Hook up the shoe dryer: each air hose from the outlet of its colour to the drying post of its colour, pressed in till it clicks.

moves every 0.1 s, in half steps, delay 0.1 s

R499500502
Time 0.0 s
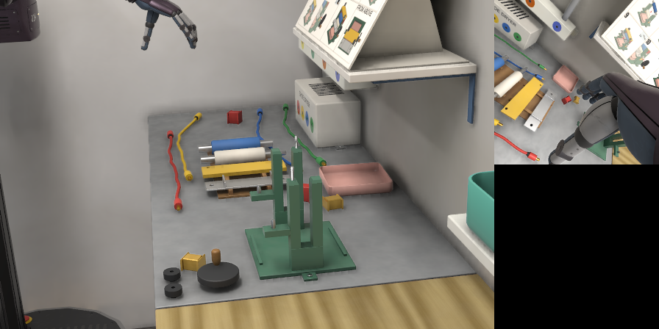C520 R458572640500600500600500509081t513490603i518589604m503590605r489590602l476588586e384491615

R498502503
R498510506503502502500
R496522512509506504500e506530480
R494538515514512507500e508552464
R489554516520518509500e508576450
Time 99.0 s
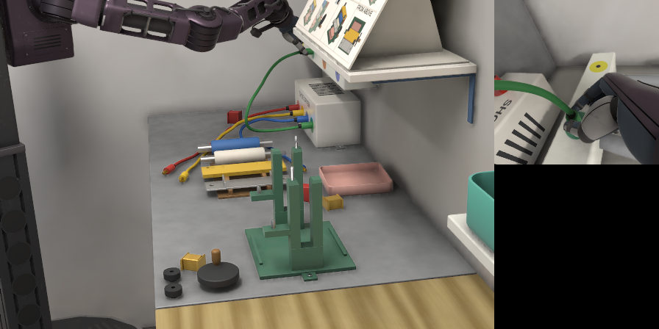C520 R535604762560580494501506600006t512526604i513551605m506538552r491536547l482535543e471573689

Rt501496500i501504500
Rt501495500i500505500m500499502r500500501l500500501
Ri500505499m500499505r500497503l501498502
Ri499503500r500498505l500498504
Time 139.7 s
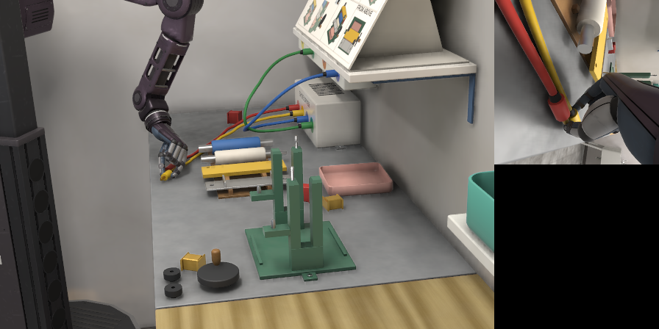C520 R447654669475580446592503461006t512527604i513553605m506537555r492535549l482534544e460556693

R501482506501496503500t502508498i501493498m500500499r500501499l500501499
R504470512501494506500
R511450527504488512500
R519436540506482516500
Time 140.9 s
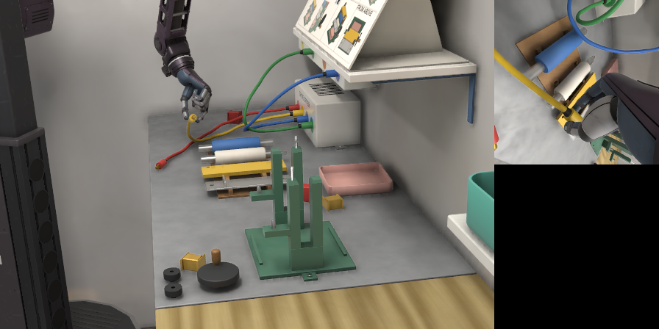C520 R465623696481576438594533511005t511527604i513553605m506537554r492536548l482535544e457523689

R540450569503462509500
R540452569503460509500
R539456571502460508500
R537458569502460508500t502508498i501492498
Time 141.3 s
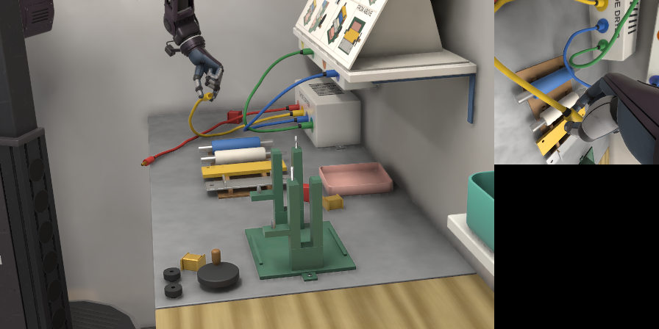C520 R473615708491576436587538532005t511527604i513553605m506537554r492536548l482535544e455517689

R533462569501460506500t503510497i502490497m500500499r499500499
R531464568499460504500t503512497i502489497
R531468565497460501500t503513496i502487496l500500499
R529470564497460501500t503515495i502486495r500501499
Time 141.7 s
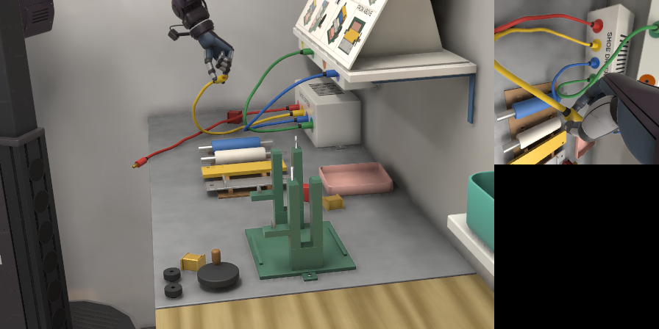C520 R480608720506576435574540554005t511528604i513553605m506537553r491535547l482535543e455515690

R528470561497460501500t503516494i503484494
R528468561496460502500
R529468564496460502500i502484494
R529470564497460501500
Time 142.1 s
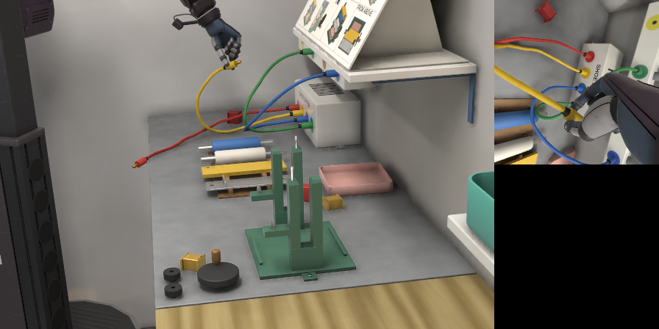C520 R487601734525574437554543572004t511529604i514553605m506537553r491536547l482535543e457516692

R531468568499460502500
R533468569499460502500e511522505
R534472577501460503500
R535476583503460502500
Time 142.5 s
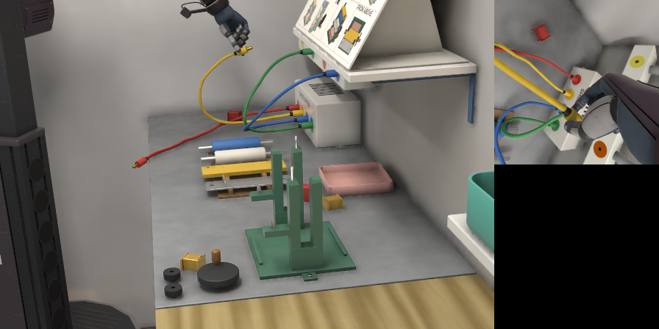C520 R494596746538574444535544583004t511528604i513553605m506537553r491536547l482535543e459520694

R537486591505462503500
R535496600508462503500
R531508599512466501500
R529516598516468499500
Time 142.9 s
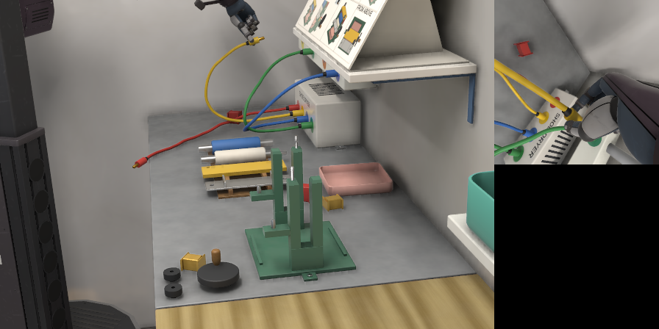C520 R501595765548577459512541591004t511528604i513553605m506537553r491536547l482535543e463539698

R528520600519468496500
R528522600521470495500
R535522597523472494500
R545524590525474493500
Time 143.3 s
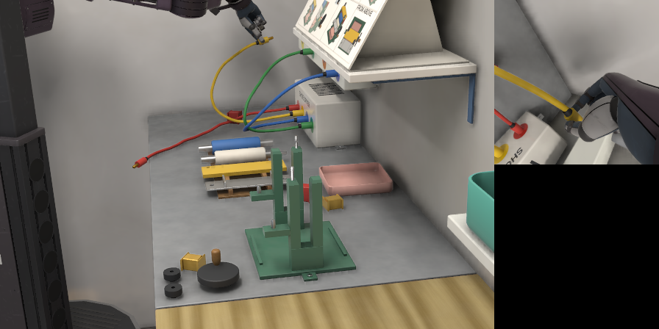C520 R508600784555581479495528596004t510529604i513553605m506537553r491536547l482535543e463560710

R556522570523478494500
R562518548521484495500t505515495
R555510526
R544506511507496497500
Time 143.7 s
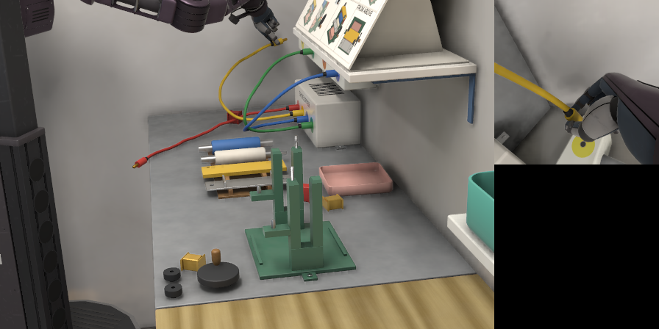C520 R520604796559581497484516597004t511529604i513553605m506537553r491536547l482535543e462567720

R524500504
R510500500
hold
hold
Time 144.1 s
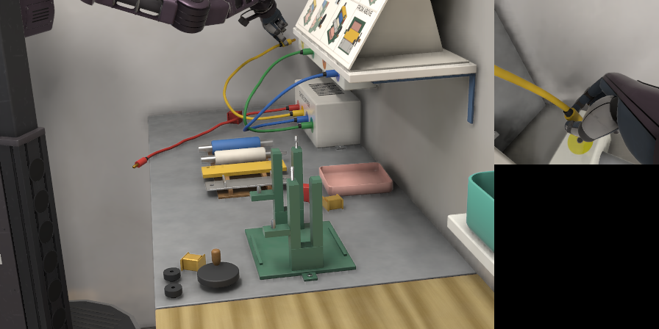C520 R523604796559581497483515597004t511529604i513553605m506537553r491536547l482535543e462568723

Rt505513496i501486495
Rt505507498i501491497
Rt505506499i501493498
R497496498
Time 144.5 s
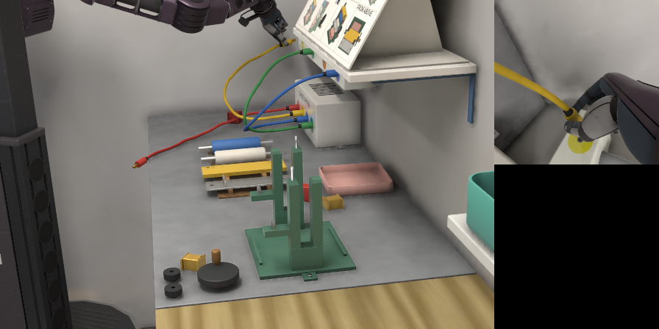C520 R523604796559581497484515597005t512527604i513553605m506537553r491536547l482535543e462568723

Rr500500501l500500501
Rt503507498m500500501
R498498499
hold
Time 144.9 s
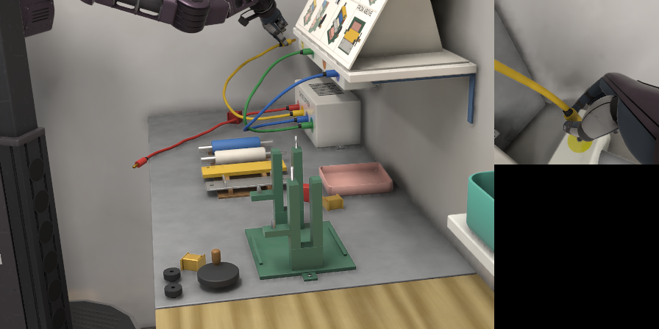C520 R523604796559581497484515597005t512527604i513553605m506537554r491536548l481535543e462567722

hold
R503502499501504498500t503510497i501490497
R508508498501510498500t503508498i501492498m500500499r500500499
R511510498499512497500t503509498i501491498
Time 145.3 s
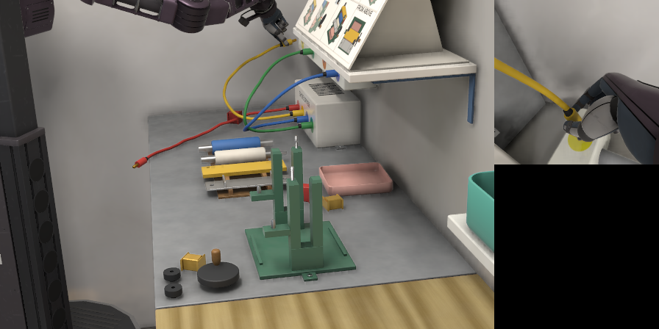C520 R524605795560580495488515598005t512528604i513553605m506537553r491536548l481535544e462568723

R511510498499510497500t503511497i502489496l500500499
Rt503513496i502487495
Rt503514495i502485494
Rt504513496i502487496
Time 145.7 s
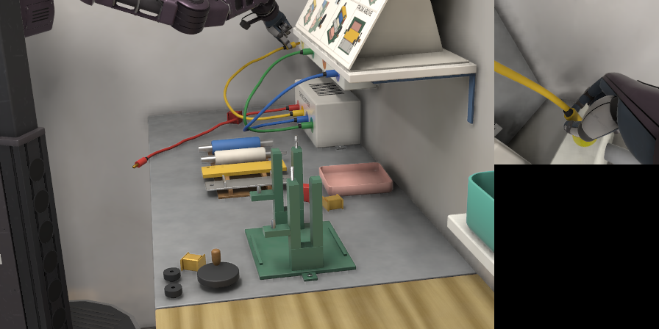C520 R526606795560580493491515598004t511528604i513553605m506537553r492536547l481535543e462568724

Rt504514495i502486495
Rt504516494i502484494
Rt505518494i503482493
Ri503482493
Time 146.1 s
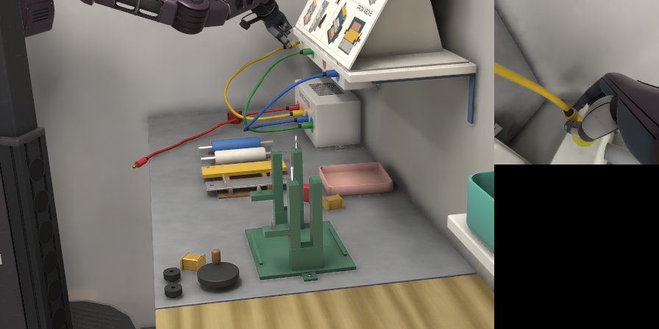C520 R525606795560580493491515598004t511528604i514553605m506537553r492536547l481535543e462568724

Rt505516495i502483494m500501500
Rt504511496i500487495
Rt505514496i502485495
Rt505515495
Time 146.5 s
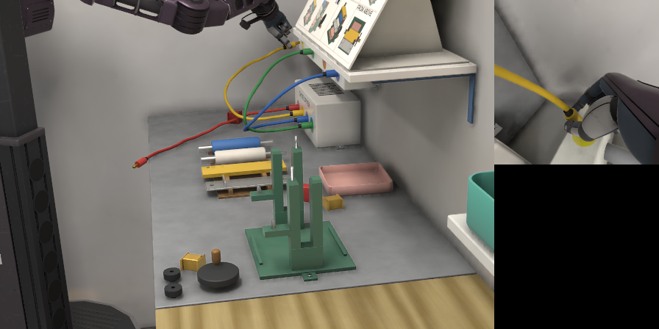C520 R525606795560580493491515598005t511528604i513553605m506538553r492536547l481535543e462568724

Rt505517494i502483493
Rt505518494i502482493
hold
hold
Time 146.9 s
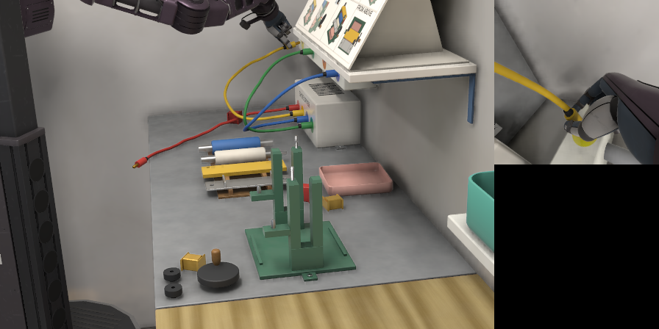C520 R525606795560580493491515598005t511528604i513553605m506538553r492536547l481535543e462568724

R502500501501506498500
R503500502501510498500
R506500502501510498500
R506500502
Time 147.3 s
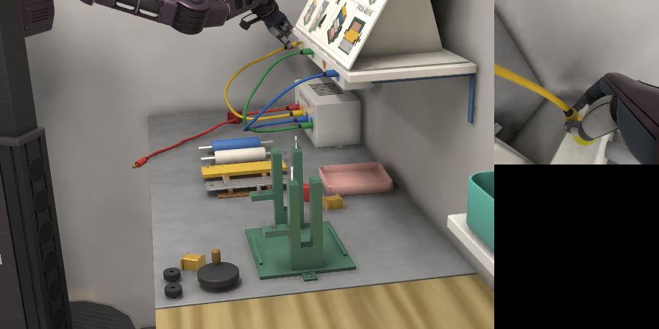C520 R526606795560579491496515599005t511528604i513553605m506538553r492536547l481535543e461569725

R507500500
R506498502
R504496501
hold
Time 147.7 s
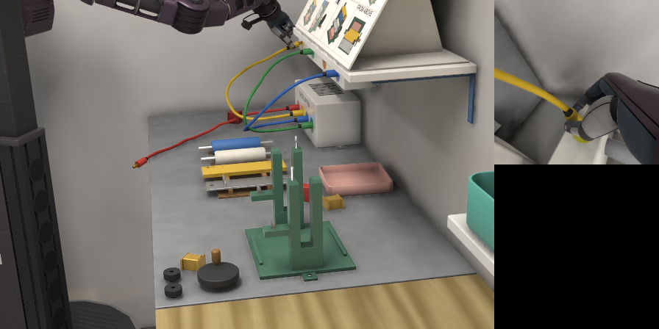C520 R528606795560579490496515599005t511528604i513553605m506538553r492536547l481535543e461569727

hold
R498498499500500500500
hold
R500498500
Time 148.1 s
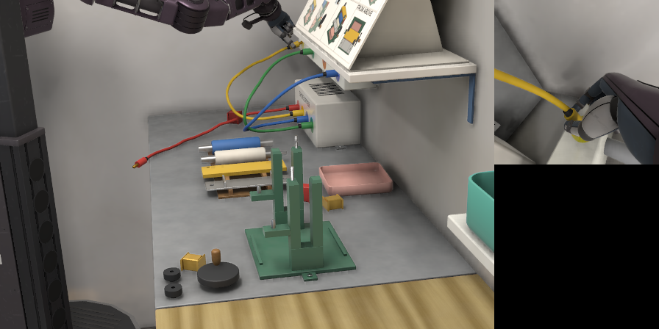C520 R528606795560579490496515599005t511528604i513553605m506538553r492536547l481535543e461569727

R500494500
R502490501
R502488501
R504488501
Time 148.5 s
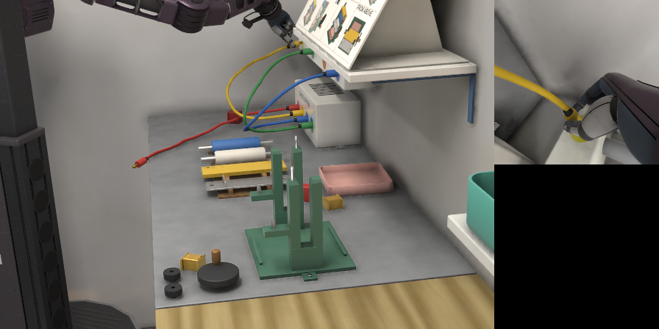C520 R528605796560579490496515599005t512528604i513553605m506538553r492536547l481535543e461568728

R507488500
R510490500
R513494499t502518493
R513496499
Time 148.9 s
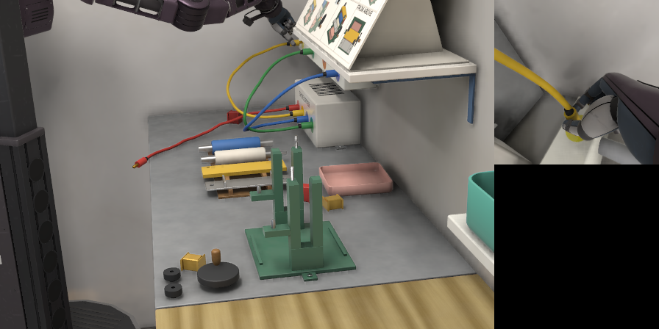C520 R529604796560579490496515599005t513528604i513553605m506538553r492536547l481535543e462567729

hold
hold
hold
R509494494500492500500t502521492i504478491
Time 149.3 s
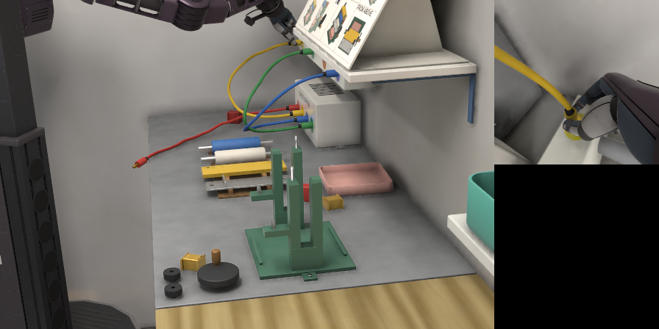C520 R530604796560580490495515599004t513528604i513553605m506538553r492536547l481535543e462567730

R513490492500486500500t503529486i506471485
R518490491502484501500t503530485i506470484
R522490493502488501500
R525492493500490500500
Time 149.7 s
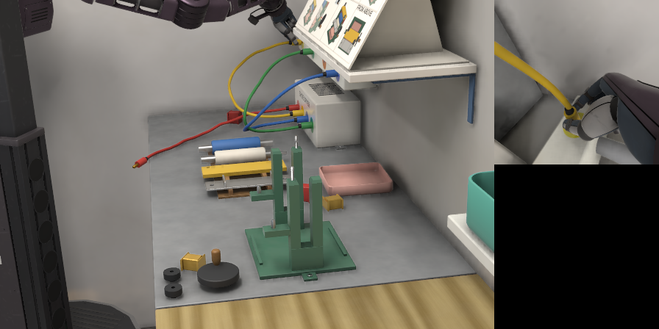C520 R531603796559581496486515598004t515529604i514553605m506538553r492536547l481535543e462566731

R527492492501490498500t502530484
R529492493501492498500
R530494492501494498500
hold
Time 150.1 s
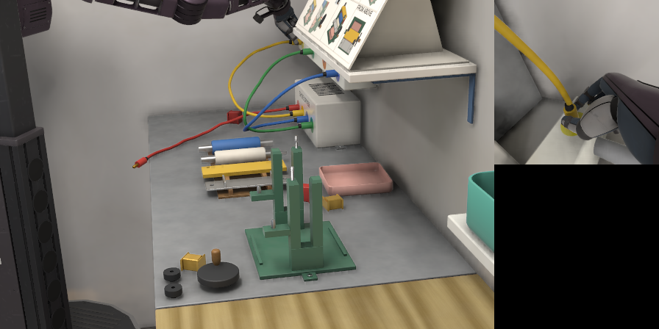C520 R532603796558582500478515596002t518532603i514555605m506538553r492536547l481535543e462564735

hold
R519492494
hold
hold
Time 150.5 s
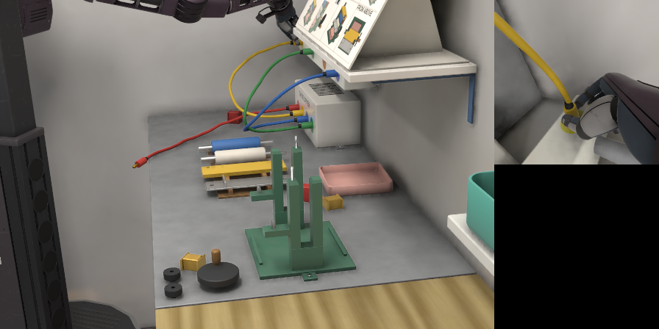C520 R533603796557582500477516596002t519532603i514555605m506538553r492536547l481535543e462563736

hold
R511496495502512494500
R501498496503522492500
R491500499503528492500
R487500501502526494500
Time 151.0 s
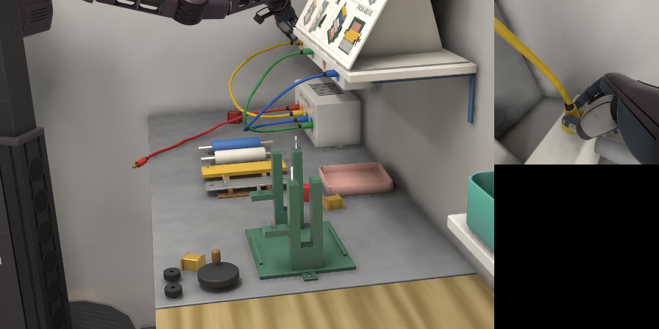C520 R532603796559581496485515598002t516532603i514555605m506538553r492536547l481535543e462566731

R490498500501518496500
Rt505528485
hold
hold
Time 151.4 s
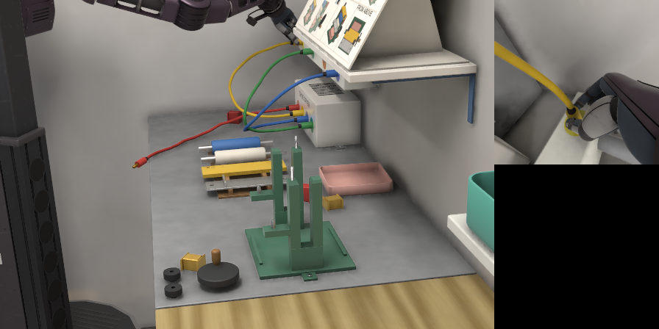C520 R531604796560579491495515599002t512531603i513555605m506538553r492536547l481535543e462567729

R496496499t504516494i502483494
R494496501t500501500i500501500
R493496503t500498500i500502500
R493496503t500497499i500504500
R494496505t501492500i500505500m500499502r500500501l500500501
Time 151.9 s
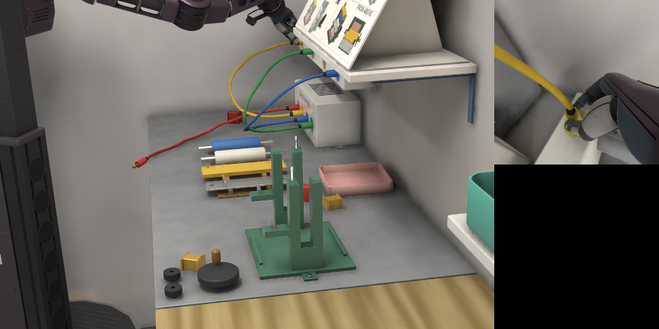C520 R531604796560579490496515599007t511528604i513557605m506538553r492536547l481535543e462567729

R492494504t502491500i500504500m500499505r500500503l501498502
R482488502i499500500r500499503l501498504
R468480497500502500500t501497501i500498500m500500505r500498505l501499503
R446468490499508504500m499500505r500499503
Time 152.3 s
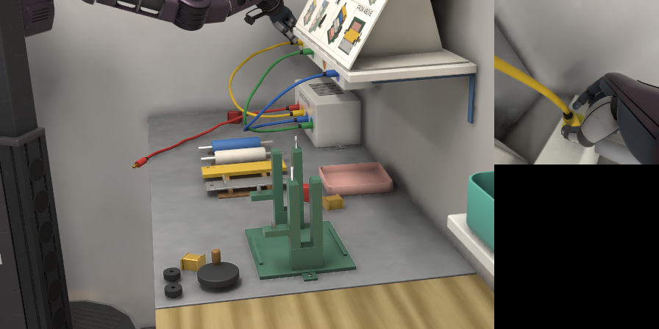C520 R529602797560579490496515599016t513520604i512560605m506537557r492535550l482533546e462567727

R429460480499514509500m499500502r500501503l500501503
R411458463497520515500m500500502r500500502
R403464447495526518500l500500501
R402474435491530520500l500500501e510446429
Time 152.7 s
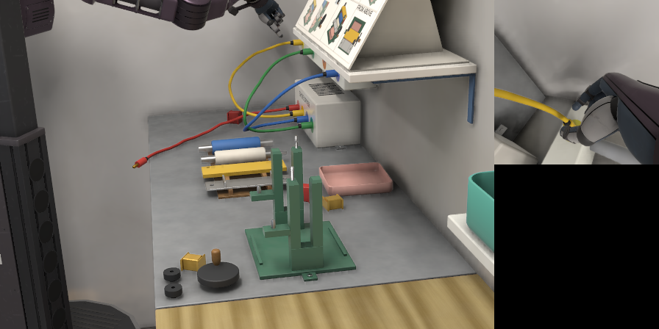C520 R515596792554583484504516599016t513519605i513559605m505537561r492535554l482534549e463563716

R411484429488532521500m500500501r500499501e509430434
R422498429488534521500
R433510432491538520500
R444518437495540518500r500500501
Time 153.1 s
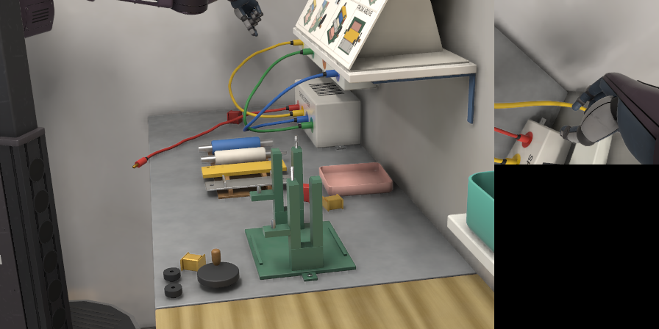C520 R496594777536587467526525593016t513519605i513559605m505537562r492534555l482534549e464551704

R453520438497540518500l501499500
R458524442497540518500l501499501
R459526443499540516500
R461528444497540515500
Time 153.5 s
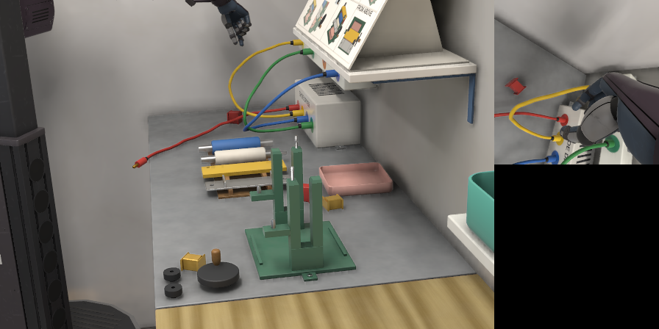C520 R488598766518590459544530585016t513519605i513559605m505537562r492534556l482533550e463538698

R462528442498540513500
R464528443498540513500
R464528443501540513500
R463528445501540513500
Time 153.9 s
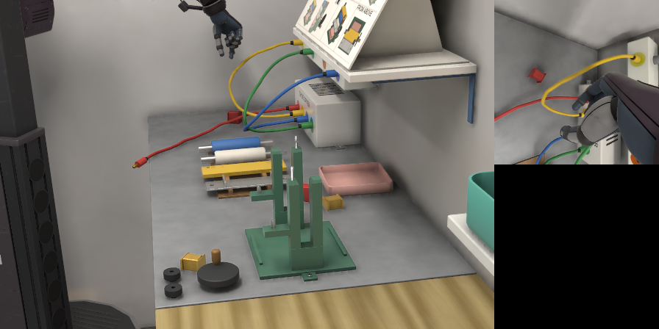C520 R481604755499590456562535570016t513519605i513559605m505537562r492534556l482533550e461527695

R461530444500542510500
R461530444500542510500
R460530441499540509500
R459530443499540509500
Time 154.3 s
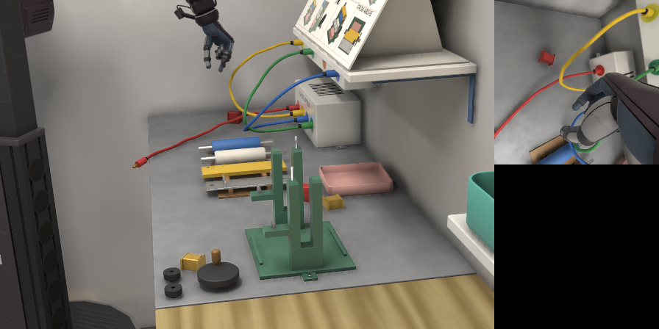C520 R472610742478589460578540548016t513519605i513559605m505537562r492534556l482533550e459521693

R456532440499542509500
R454532439497542508500
R453534438495540507500
R450534439494540505500
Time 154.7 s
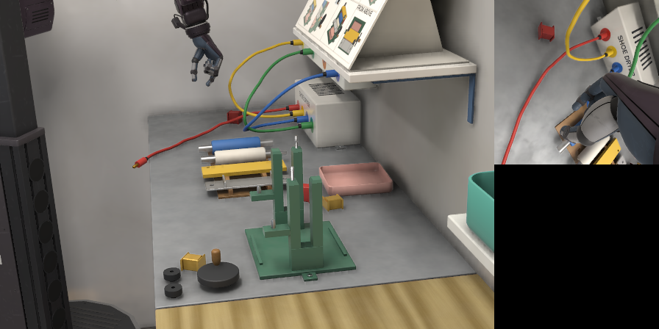C520 R464616732465588466585544528016t513519605i513559605m505537562r492534556l482533550e457518692

R447534436495542504500
R444532437493542503500
R443534439491540499500
R438536438489540498500
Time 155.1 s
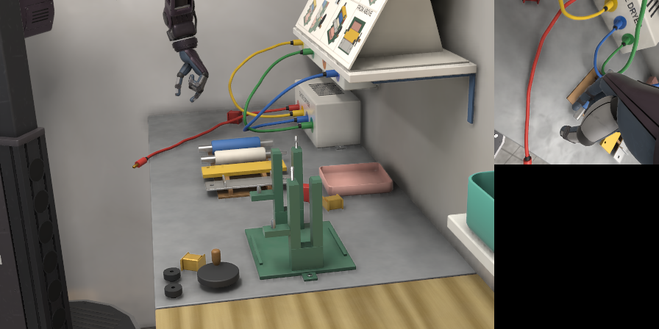C520 R453623720455585475588547502016t513519605i513559605m505537562r492534556l482533550e457519691

R437538440488540496500
R437538444486540493500
R436540451482538490500
R438540460480534486500
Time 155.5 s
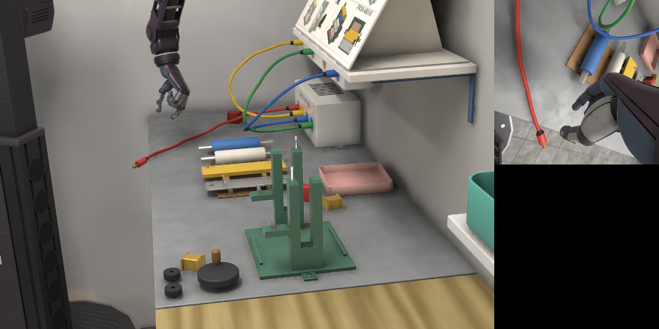C520 R440631707452585480586542471016t513519605i513559605m505537562r492534556l482533550e459527691

R442540467480532484500
R448536476481528485500
R455534484483524486500
R464532485486516488500
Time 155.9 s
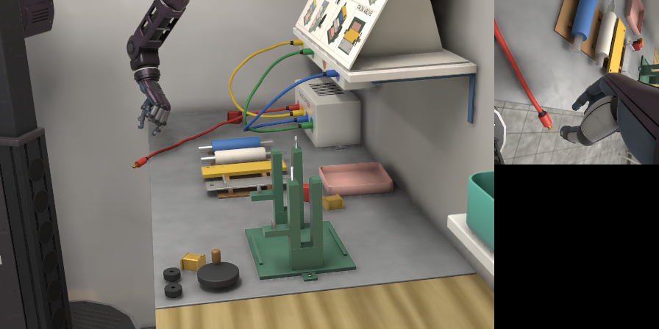C520 R431638702456587479583530452016t513519605i513559605m505537562r492534556l482533550e462543693

R472528488491510492500
R483518493
hold
hold
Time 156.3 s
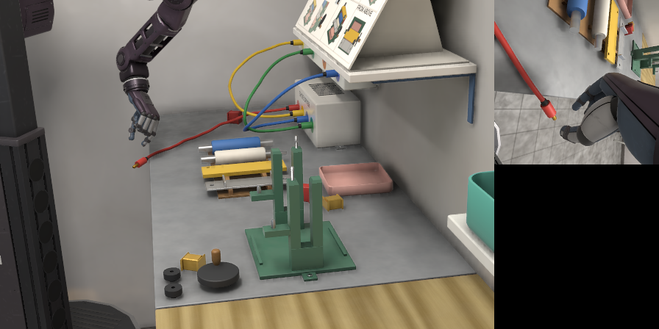C520 R426642700459588477581524446016t513519605i513559605m505537562r492534556l482533550e461550694

hold
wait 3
R499500504
hold
hold
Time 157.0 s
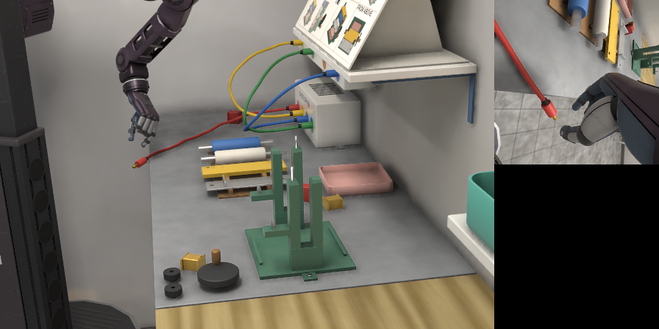C520 R426643700459588477581524446016t513519605i513559605m505537562r492534556l482533550e461550695

hold
R498514499497506498500
R498528496495512497500
R498542496492518494500
R498546496490520493500
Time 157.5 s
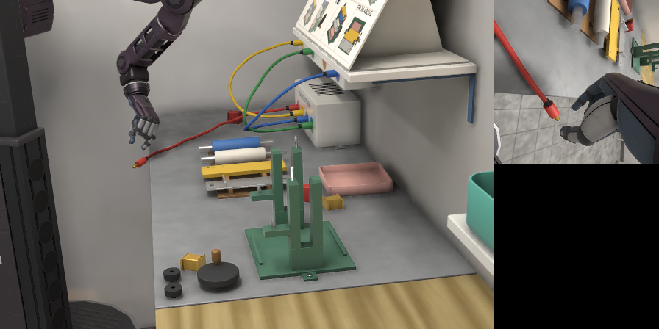C520 R426646700459588477578521441016t513519605i513559605m505537562r492534556l482533550e461555695

R498544499492520494500
R501536503493514495500
R501526506
R500518507498502499500
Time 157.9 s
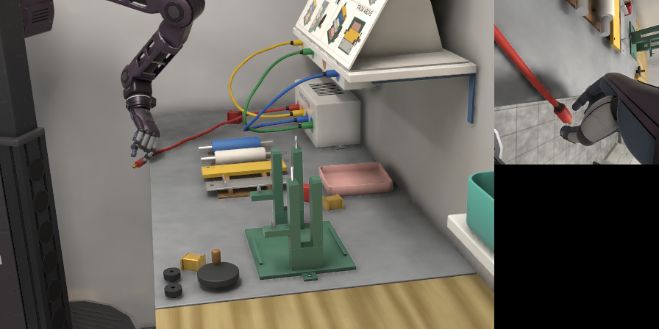C520 R426654699459588477572515432016t513519605i513559605m505537562r492534556l482533550e460562697

R497510508
R497506508
hold
hold
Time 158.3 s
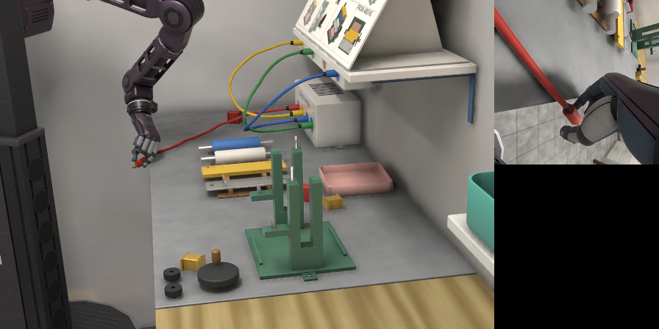C520 R426656700459588477571515432016t513519605i513559605m505537562r492534556l482533550e460564698

hold
Rt500506500i500495500
hold
Rt500505500i500494500
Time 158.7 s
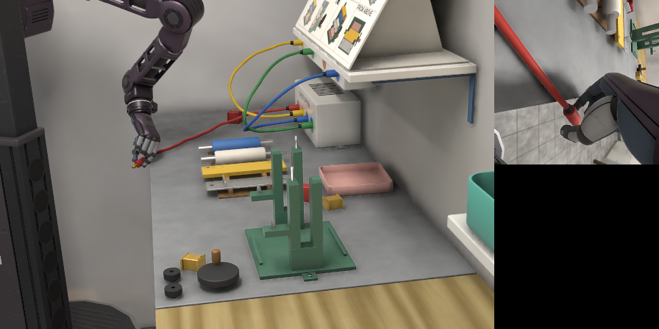C520 R426656700459588477571515432009t513524605i513555605m505537562r492534556l482533550e459564698

Rt500505500i501494500
Rt500505500i501494500
Rt500503499i501496499
Rt500509497i501491497m500500498r500500498l500500498
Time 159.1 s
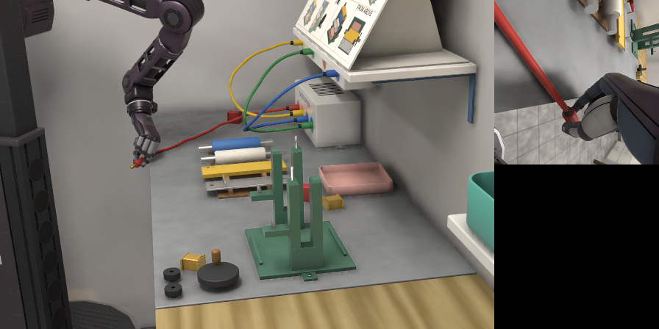C520 R426656700459588477571515432007t513525605i513553606m505537562r492534556l482533550e460564698

Rt501515494i502486494m500500497
Rt501516494i502485494r500500497
Rt502517494i503484494m500500497l501500498
Rt502516495r500500498
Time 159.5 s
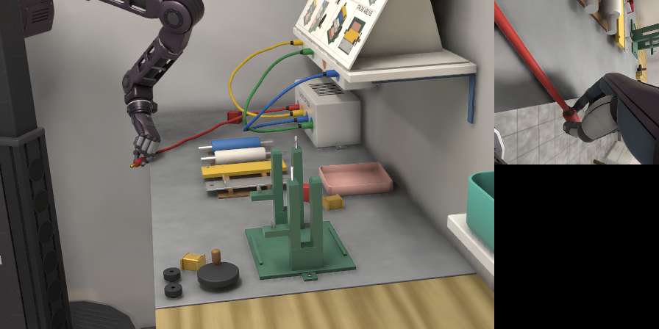C520 R426656700459588477571515432005t512527604i513552605m506537559r492534553l482533548e459564698

Rm500500497r500500498l501500498
Rr500500498l500500498
hold
Rt503516495m500500498r500500498l500500498
R499496502
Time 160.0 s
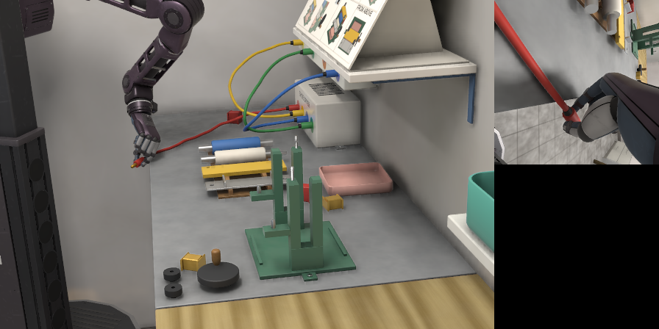C520 R426656700459588477571515432005t513527604i514552605m506537556r492533550l482533545e459564698

R503482502
R508464506499498502500t503517494i502483494m500500498r500501498l500501499
R518444510499492512500
R523434513499486519500
